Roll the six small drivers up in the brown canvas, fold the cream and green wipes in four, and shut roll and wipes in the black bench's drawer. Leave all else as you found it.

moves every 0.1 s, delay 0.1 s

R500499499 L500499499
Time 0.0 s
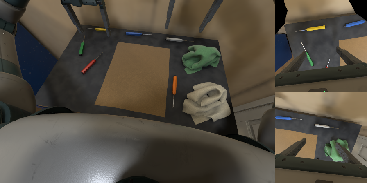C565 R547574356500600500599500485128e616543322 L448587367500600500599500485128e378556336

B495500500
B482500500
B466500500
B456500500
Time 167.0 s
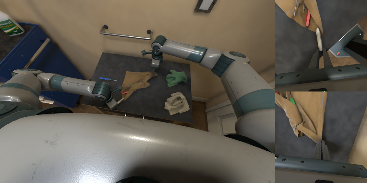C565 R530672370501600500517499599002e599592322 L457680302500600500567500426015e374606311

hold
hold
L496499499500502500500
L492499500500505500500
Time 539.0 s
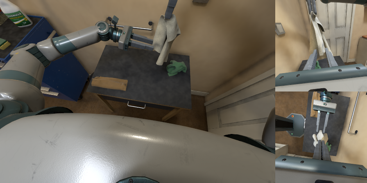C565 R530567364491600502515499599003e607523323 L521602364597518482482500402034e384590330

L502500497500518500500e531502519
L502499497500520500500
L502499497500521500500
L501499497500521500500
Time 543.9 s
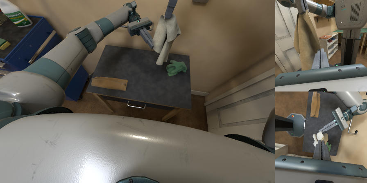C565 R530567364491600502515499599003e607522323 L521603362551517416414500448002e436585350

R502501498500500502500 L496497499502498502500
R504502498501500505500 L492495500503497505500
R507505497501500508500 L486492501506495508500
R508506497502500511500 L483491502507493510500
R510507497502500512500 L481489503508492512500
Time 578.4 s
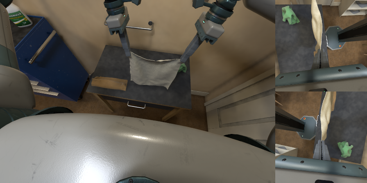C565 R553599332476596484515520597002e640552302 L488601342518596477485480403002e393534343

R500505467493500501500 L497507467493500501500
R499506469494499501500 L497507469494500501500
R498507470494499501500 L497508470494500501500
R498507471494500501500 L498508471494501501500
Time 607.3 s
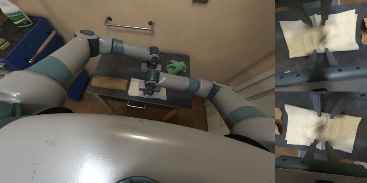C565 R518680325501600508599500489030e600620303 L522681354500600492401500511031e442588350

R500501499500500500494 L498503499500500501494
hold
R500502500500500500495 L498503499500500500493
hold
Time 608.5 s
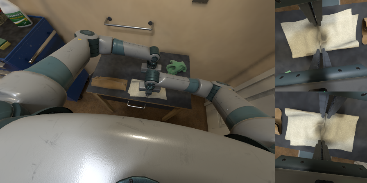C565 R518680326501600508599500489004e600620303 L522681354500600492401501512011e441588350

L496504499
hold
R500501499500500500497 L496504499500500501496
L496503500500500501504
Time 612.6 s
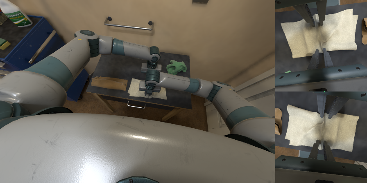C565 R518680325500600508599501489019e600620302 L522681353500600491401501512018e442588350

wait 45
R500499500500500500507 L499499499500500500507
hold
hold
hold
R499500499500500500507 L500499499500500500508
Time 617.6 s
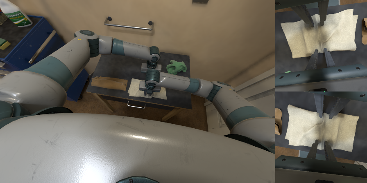C565 R518680325500600508599501489026e600620302 L522681353500600491401501512025e441588350

hold
R499500499500500500508 L500499500500500500507
hold
R500499499501500500507 L500499499500500500507
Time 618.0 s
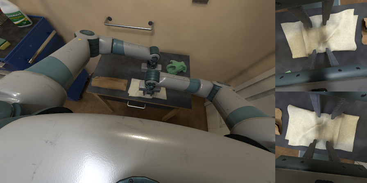C565 R518680325500600508599501489041e600620302 L522681353500600491401501512040e441588350

hold
R500499499500500500503 L500499499500500500504
hold
hold
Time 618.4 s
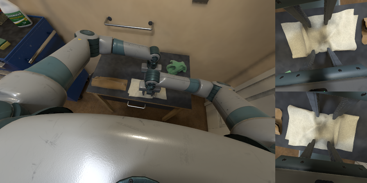C565 R518680325500600508599501489051e600620302 L522680353500600491401501512051e442588350

hold
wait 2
R500489499501500499500
R502480498501499500503
R510475498504495502503
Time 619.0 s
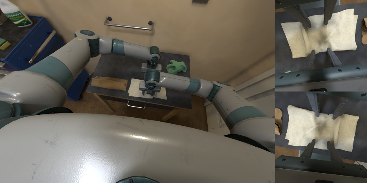C565 R518679325501600508599500489051e600619303 L522680353500600491401501512051e442588350

R520478497507489505500 L499498499
R528483496509485506500 L498492499501500501500
R532486495510483507500 L500485499501500501496
R533488494511483508500 L515482498502499501500
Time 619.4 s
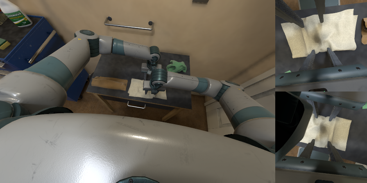C565 R525672324494599516600506501054e614614298 L522679353499600491401500512051e441587350

R533489494511482508504 L532484496504499500493
R532490494511482508500e558473461 L546489495505498500500
R532490495510482508500 L551494494506498500500
R531490496510482508500 L546501495506498500500
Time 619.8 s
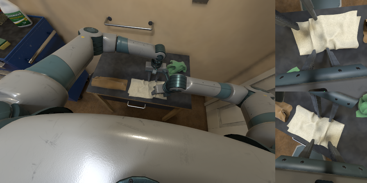C565 R535669323482595524597513521058e629609288 L530675353499600495401500511044e449585350

R529491497510482508503 L537507496505498500500
R527492498511483508500 L522511497
R525493499511483508500 L510511498502500500497
R523494501511483508500 L502508499
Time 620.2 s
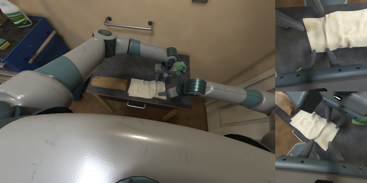C565 R544666322468590530589518542061e645598274 L543676352498600500400498508044e462587348

R522495503511482508500 L500504499500500499500
R521497505511482508500
R520498505511482508504
R519498506511482508500
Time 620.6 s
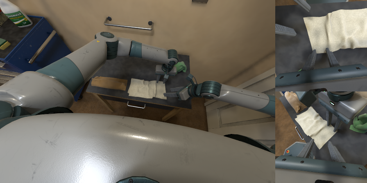C565 R552665323453582532576519562061e655587261 L544679351499600500400499508041e463588347

R518498506511483508500
R516498505510485507500e508472500
R514498505508487506500e505477504
R513499505508489505500
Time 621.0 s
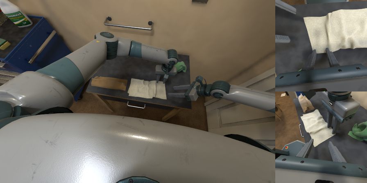C565 R559664325439573530560517578065e659578257 L544679352499600500400499508041e463588347

R513500505507489505503
R513499504508489505500
R512498504508488505500
R513498503509486506500
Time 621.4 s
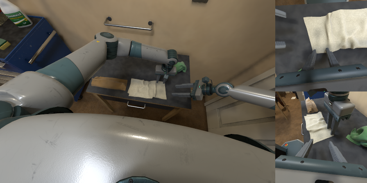C565 R564665327430566527546513588068e660576255 L544679351499600500400499508041e463589347

R515498504510484507500
R517498504511483508500
R518497504511483509500
R515497504509485507500
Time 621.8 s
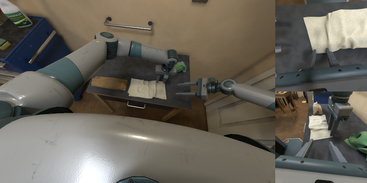C565 R570665329421557520529506596068e659582252 L544679352499600500400499508041e463589347

R511497503508488506500
R506498501
hold
hold
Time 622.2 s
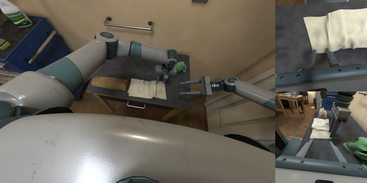C565 R574664330415550514516500599068e658586252 L544679351499600500400499508041e463589347

hold
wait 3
L498499500
R498499500
hold
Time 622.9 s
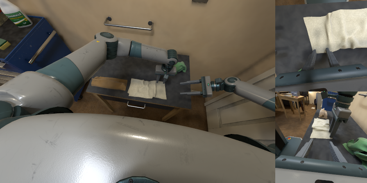C565 R574664330415550514516499599068e658586252 L544679352499600500400499508041e462589347

hold
R499499499
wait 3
L499501499
L499503499
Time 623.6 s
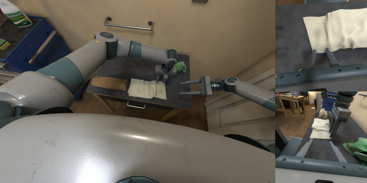C565 R574664330415550514516499599068e658586252 L544679352499600500400499508041e462589347

L499504499
L499504499
L499504499
L499504499
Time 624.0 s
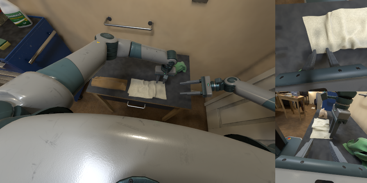C565 R574664330415550514516499599068e658586252 L544681352499600500400499508041e463589347

L499504499
hold
hold
L499503499500500501497
hold
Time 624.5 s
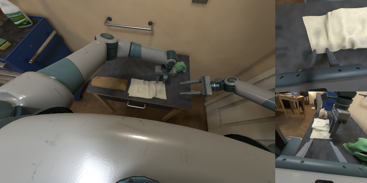C565 R574665330415550514516499599068e658586253 L544681352500600500400500508040e463590347

hold
hold
L498503499501500500493
hold
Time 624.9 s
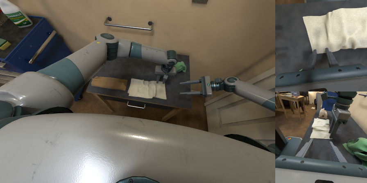C565 R574664330415550514516499599068e658586253 L544681352500600500400500508031e463590347

hold
L497503499500500501500
L497503499500500501493
hold
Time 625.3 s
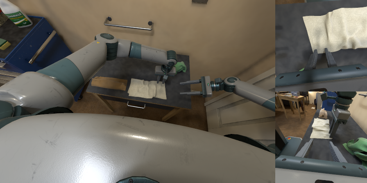C565 R574664330415550514516499599068e658586253 L544681352500600501400500509025e463590347

hold
hold
L497503499500500501492
hold
hold
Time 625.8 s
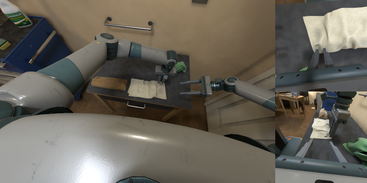C565 R574664330415550514516499599068e658586253 L545681352500600501400500509019e462590347

hold
L497504499500499501492
hold
L496504499
L496503499
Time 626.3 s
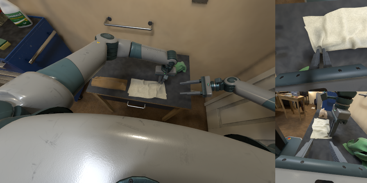C565 R574664330415550514516499599068e658586253 L545681352500600501400500508012e463590347

L496503499500500501494
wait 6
L497504499
hold
L496503499
hold
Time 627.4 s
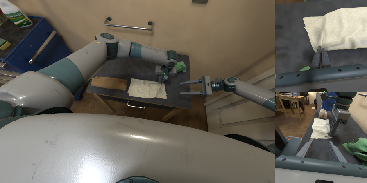C565 R574664330415550514516499599068e658586253 L544681352500600501400500508008e463590347

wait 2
L497498499
L497492499
L497484498499497501500
L497476497499494500500
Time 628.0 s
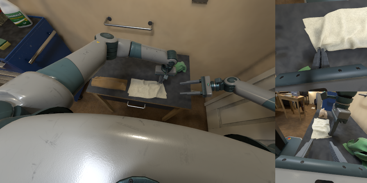C565 R574664330415550514516499599068e658586252 L544679352499600501400499508003e462588347

L496474496499489500495
L494476495499485500500
L493478495499482500500
L493480494499480500500
